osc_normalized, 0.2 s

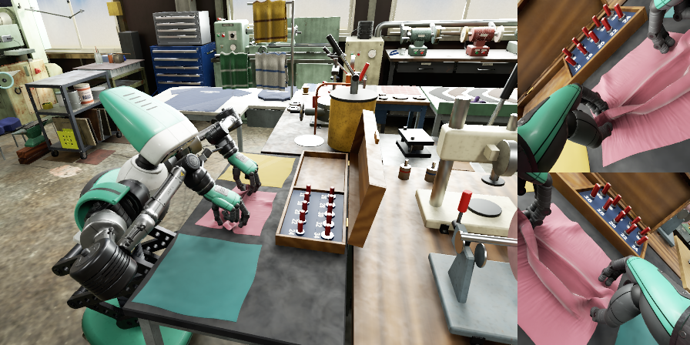R 460 -119 15, 1 0 -100, 100 9 1, 47, tips 14 15 124, 24 77 125, 6 77 125, -10 40 66, -21 39 60. L 472 63 13, 1 -2 -100, -97 25 -2, 9, tips 16 -36 122, 23 -61 124, 6 -61 124, -9 -40 59, -21 -40 53. Base. Camera 691 -884 606, -16 87 -47, 99 16 -3

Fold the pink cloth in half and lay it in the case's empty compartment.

[0.000, 0.000, 0.000, 0.000, 0.000, 0.000, 0.04, 0.006, 0.001, 0.000, 0.000, 0.000, 0.000, 0.000, 0.000, 0.000, 0.000, 0.000, 0.000, 0.000, 0.000, 0.000, -0.002, 0.003, -0.001, 0.000, 0.000, 0.000, 0.64, 0.003, 0.037, 0.011, -0.003, -0.029, 0.002, 0.000, -0.023, 0.004, -0.006, 0.001, 0.015, -0.002, 0.001, 0.011, 0.000, 0.000, 0.000]
